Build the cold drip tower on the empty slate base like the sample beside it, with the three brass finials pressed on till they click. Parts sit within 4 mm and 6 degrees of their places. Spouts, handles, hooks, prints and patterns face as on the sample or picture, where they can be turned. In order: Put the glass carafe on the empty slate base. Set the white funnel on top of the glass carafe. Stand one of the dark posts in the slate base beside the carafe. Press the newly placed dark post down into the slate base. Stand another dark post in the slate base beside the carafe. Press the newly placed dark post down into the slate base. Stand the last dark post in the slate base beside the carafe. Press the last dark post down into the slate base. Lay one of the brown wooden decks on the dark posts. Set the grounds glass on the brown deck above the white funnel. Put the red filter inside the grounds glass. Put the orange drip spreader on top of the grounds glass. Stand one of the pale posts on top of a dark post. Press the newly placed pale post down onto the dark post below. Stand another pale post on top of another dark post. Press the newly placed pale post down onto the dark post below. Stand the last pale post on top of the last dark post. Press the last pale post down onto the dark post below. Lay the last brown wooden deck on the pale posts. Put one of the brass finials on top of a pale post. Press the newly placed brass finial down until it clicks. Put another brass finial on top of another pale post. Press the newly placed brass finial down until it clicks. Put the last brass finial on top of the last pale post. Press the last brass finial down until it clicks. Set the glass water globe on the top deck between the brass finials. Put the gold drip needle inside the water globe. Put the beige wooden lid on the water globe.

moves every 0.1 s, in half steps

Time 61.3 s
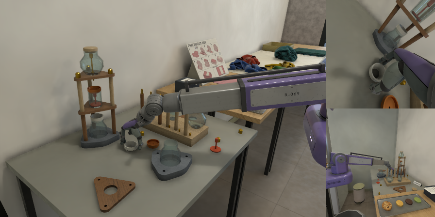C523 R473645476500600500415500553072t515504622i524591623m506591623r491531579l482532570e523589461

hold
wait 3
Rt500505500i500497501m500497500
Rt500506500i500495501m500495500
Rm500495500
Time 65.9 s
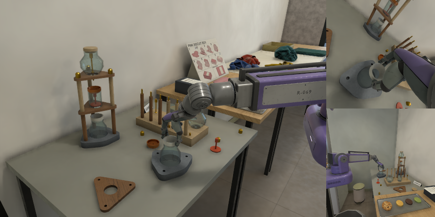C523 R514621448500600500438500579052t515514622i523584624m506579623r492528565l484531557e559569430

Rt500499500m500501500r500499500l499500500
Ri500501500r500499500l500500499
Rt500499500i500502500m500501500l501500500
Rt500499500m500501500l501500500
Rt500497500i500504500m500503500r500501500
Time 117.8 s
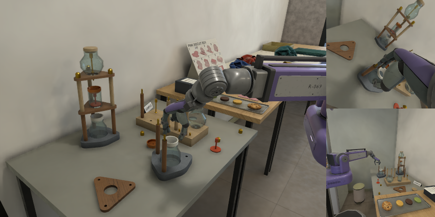C523 R515604428497600501425497566044t515518622i523577623m506577623r491532578l482533569e563556418

Ri501501500
hold
hold
Ri501500500
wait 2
R499506501
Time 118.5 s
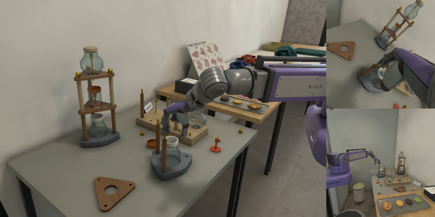C523 R515604428497600501425497566044t515518622i524577623m506577623r491532578l482533569e564556418

R500492503t500502500i500499500m500498500l501499502
R497472506t500505500i500495500m500495500
R498456514m500495500
R492454536t500504500i500496500m500495500
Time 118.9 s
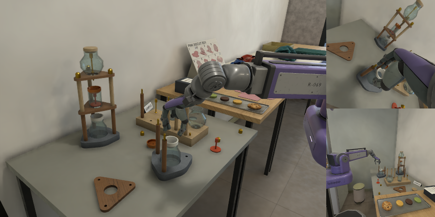C523 R514599429499600500425499566036t515522622i524573623m506572623r491532578l482532570e563552419

R485462560t500504500i500496500m500496500
R475470586t500504500i500496500
R470476603t501504499i499499500m500498499
R468478615t501511497i499495499m500494498r501499496l501500498
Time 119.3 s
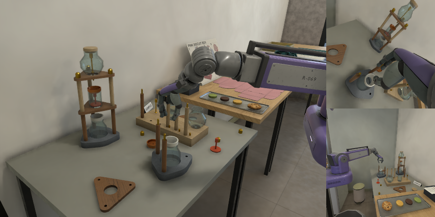C523 R510593444500600500425500566028t515526622i524569623m506568623r491532578l482532570e558546431

R466480616t500499500i500501500m501500500r500499500l500501501
R465484617t500504499i500498500m500498500r500499499l500501500
R465488615t499496501i500501500m500503501r500500501l500501502
R465488617t500497501
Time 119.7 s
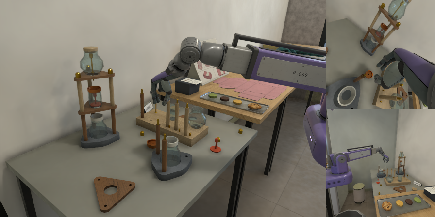C523 R503590467500600499425500566022t515530621i523568623m506566622r491531578l482532570e551543450

R466488616i500501500
R466490616
R466492616
R465492615
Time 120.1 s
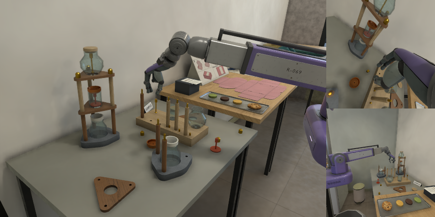C523 R496588490500600499425500566027t515527622i523569623m506568623r491531578l482533570e543542469

R466492616
R465496615500502500500
R465500615
R465504612
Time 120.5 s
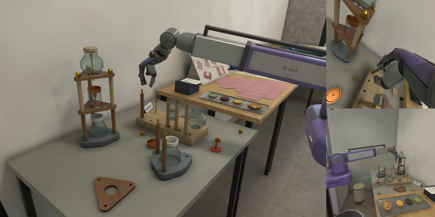C523 R488587514500600499425501566027t515527622i523569623m506568623r491531578l482533570e535541490

R468510609
R473520595
R479528570
R489532539
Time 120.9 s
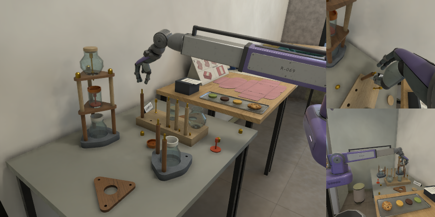C523 R482592533500600499425501566027t515527622i523569623m506568623r491531578l482533570e528544506

R498528517
R503516503
hold
hold
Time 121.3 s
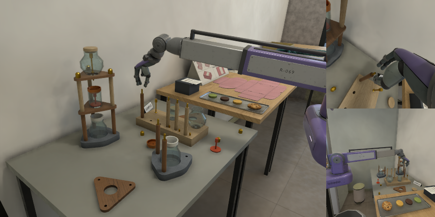C523 R482596535500600499425501566027t515527622i523569623m506568623r491531578l482533570e528547508

R501498499
hold
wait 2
R501508501501502501500
R501518501
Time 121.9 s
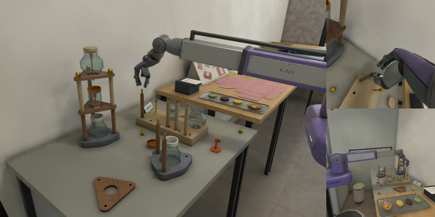C523 R482597535500600500426500567027t515527622i523569623m506568623r491531578l482533570e528548508

R503530500
R503534500
R503538500
R503538500
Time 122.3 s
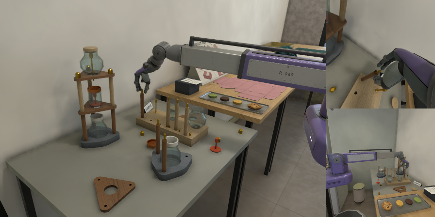C523 R482604535500600500426500567027t515527622i523569623m506568623r491531578l482533570e528554508

R503532500
R501524501
R501512501
R503502500
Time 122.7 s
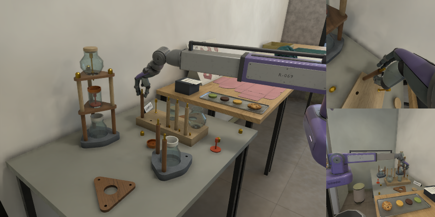C523 R482609535500600500426500567027t515527622i523569623m506568623r491531578l482533570e528559508

hold
R501498499
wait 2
Rt500502500i500501500m500499500
Rt500505500i500497500m500496500
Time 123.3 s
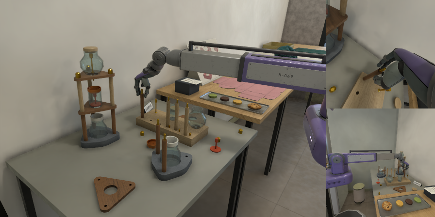C523 R482609535500600500426500567027t515527622i523569623m506568623r491531578l482533570e528559507

Ri500494500
Rt500504500i500491500m500495500
Rt500504500i500497500m500496500
Rt500504500i500497500m500495500
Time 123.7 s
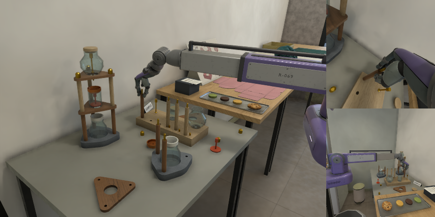C523 R482609535500600500426500567015t515533622i523562623m506562623r491531578l482533570e528559507

Rt500504500i500497499
Rt500506498m500497499r500500498l501500499
Rt501512495i499495499m500495497r500499496l501499496
Rt501512495m500494497l502499496
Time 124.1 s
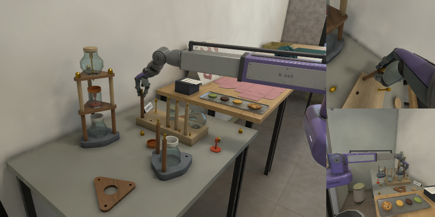C523 R482609535500600500426500567010t516535622i524560622m506561623r491531577l482532569e528559507

Rr500499496l502499496
Ri499494498m499492497r500499496l501499496
R503496500r500499496l501499496
R503486500m500493497r500499496l501499496
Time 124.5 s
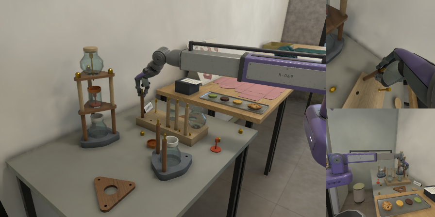C523 R482609535500600500426500567009t516535621i523559622m506560622r492530572l483531563e528559507

R503472500t501511496i499495499r500499496l501500496
R507460495t501512496r500499496
R511456488500504500500r500499496l500500498
R521458468500510500500r500499496l500500498
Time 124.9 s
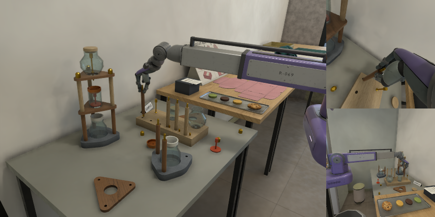C523 R483603534500600500426500568010t516535621i523559622m507560622r492528568l484530559e528554506

R533462449500516500500
R550468429501522499500t500510496i500497499m499494498r500500497l500501499
R556472416501526499500
R560476408500528500500t501512496i499495499r500501498
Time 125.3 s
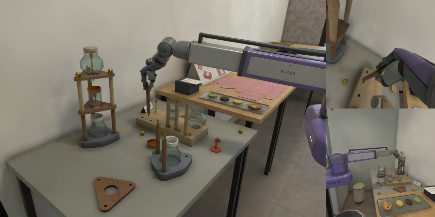C523 R491596521500600501437499577010t515536621i524559622m506561623r492528565l483531557e535548492

R561482404499528499500t501515494i499493498m500491496r500501498
R561486404499528499500t501516494i499492498m500490496r500501498
R561486404499530499500t501516494m500489496
R560488406499530499500
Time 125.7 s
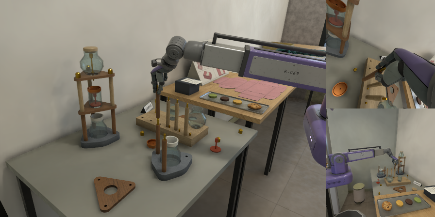C523 R502593501500600501453499588008t515536621i524558622m507560623r492529564l483531556e543546472

R560490406499530499500t501514494i498494498m499491496
R561492404499530499500t501512496i499497499m499493497
R561494404499532499500t501509497i499498499m499494497
R561496404499532499500t500508498i499498500m500495498
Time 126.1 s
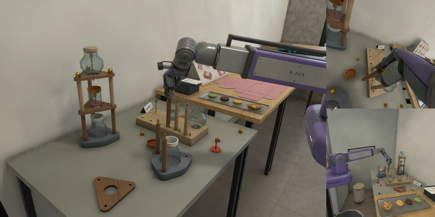C523 R514592482499600500473499596009t515535622i524558622m506560623r492529564l483531556e550545453

R558500404499532499500t500507498i499498500
R558504404499532499500
R557512409499532499500
R551520422499526499500l501500501
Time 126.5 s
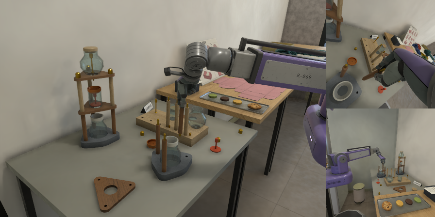C523 R525593463499600501495499600010t515535622i523559622m506560623r492529564l483531556e556546436

R540526439499518499500i500499500
R524528465l501500502
R512526484497504497500
R503516497t500506498m500496498
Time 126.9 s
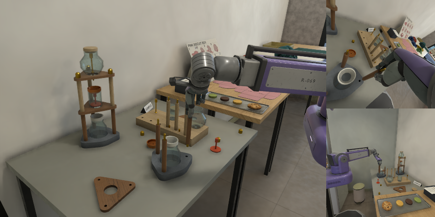C523 R531598454500600500503500600010t515535622i524559622m506560623r492529564l483531557e559550429

Rt500505499i500499500r499500500l500500503
Rt500505498r499500501l500500504
R503498503r499500501
Rr500500501
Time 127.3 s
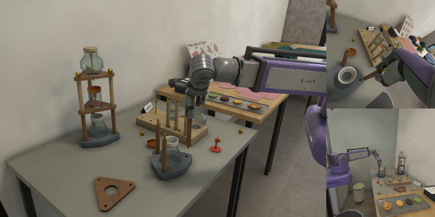C523 R531599454500600500503500600010t515534622i524559622m506561623r492529567l483531559e559551429

Rt500506498
Rt500507498i499498500r500500498l501500501
Rt501508497m500495498r500500497l501500500
Rl501500499
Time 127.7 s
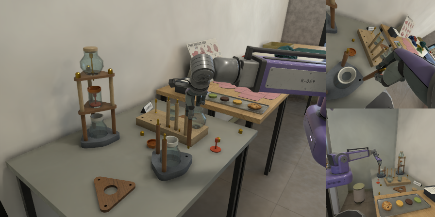C523 R531599454500600500503500600010t516535622i523559622m506561623r492529567l483531559e559551429

R501504501r500500497l501500499
R499512501m499494498r500500497l501500499
R497522503t500508497i500497499r500500497
R497532503l500500499
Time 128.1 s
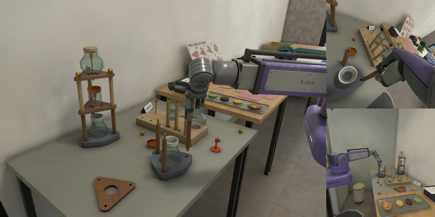C523 R530602454500600500503500600010t516535621i524559622m506560623r492529565l483531557e558553429

R497534503
R497528503t500511496i499496499m500493497
R499520504t501512496m500492497
R500514503i499495499
